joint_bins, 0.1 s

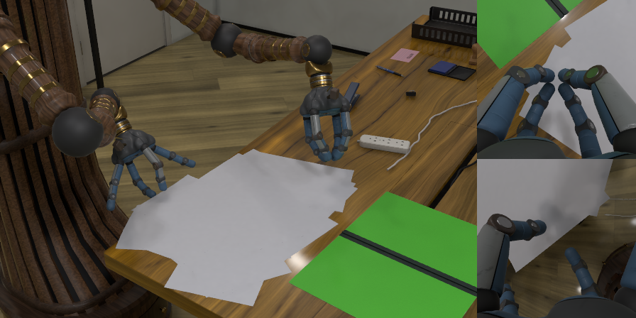R joints 11 64 -134 127 15 -111 -40, 413 -3 -1, 68 -10 -73, -72 11 -68, 50, tips 0 -35 179, 146 0 157, 0 34 179, -144 0 159. L joints 54 46 -68 92 58 -73 111, 815 254 114, 42 -41 -81, -9 -91 41, 15, tips 0 17 179, 17 0 179, 0 -17 179, -18 0 179. Torso joints 327. Base. Camera 1471 -1064 998, -50 69 -52, 82 58 -2

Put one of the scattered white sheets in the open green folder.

130 131 129 126 129 132 126 54 128 130 128 128 128 128 128 127 128 128 128 128 128 128 128 128 128 128 128 19 128 128 128 128 128 128 128 128 128 128 128 128 128 128 128 128
